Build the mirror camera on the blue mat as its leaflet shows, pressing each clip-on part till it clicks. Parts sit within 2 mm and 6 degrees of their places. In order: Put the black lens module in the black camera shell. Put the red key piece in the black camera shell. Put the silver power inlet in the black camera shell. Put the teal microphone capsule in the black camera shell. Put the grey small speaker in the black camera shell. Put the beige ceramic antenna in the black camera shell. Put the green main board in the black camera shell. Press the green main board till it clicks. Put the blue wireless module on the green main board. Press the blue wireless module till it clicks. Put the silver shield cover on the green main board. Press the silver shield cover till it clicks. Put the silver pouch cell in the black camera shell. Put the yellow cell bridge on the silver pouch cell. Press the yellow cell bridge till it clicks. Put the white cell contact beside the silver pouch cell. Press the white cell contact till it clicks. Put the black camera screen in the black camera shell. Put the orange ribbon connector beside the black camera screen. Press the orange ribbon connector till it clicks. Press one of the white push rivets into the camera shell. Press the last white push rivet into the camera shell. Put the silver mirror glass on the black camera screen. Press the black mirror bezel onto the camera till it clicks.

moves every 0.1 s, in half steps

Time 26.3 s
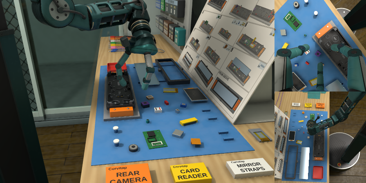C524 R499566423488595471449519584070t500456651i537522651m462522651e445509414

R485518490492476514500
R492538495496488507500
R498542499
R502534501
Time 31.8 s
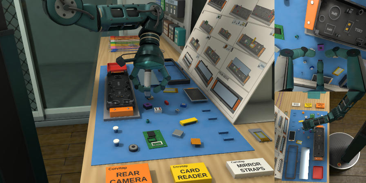C524 R509576423500600499514501599030t500477636i520512636m480512636e453507412

R502512501
R502506501502502501500
hold
R500500500
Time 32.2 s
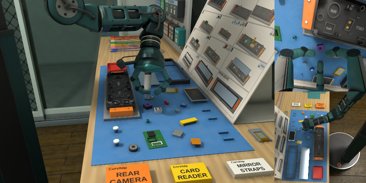C524 R509578423500600500515500599031t500476636i520512636m479512636e454507412

hold
hold
R500496500500494500500
R500494500500488500500
R498490499500478500500
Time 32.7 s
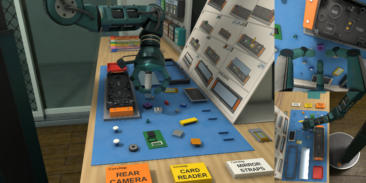C524 R509577423500600500511500599031t500476636i520512636m479512636e453507412

R497486501498470499500
R497486501498458499500
R497486501501448498500
R496492500500444500500
